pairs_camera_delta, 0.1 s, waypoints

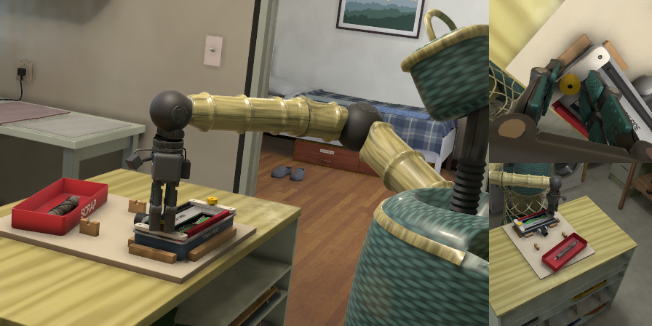R -174 118 1593, -10 97 20, -16 -22 96, 37. Camera 575, 11 -97 -22

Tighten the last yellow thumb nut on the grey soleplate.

position x=+0 y=+1 z=+0 rotation rx=+0.0 ry=+0.6 rz=+0.2 grip=-37
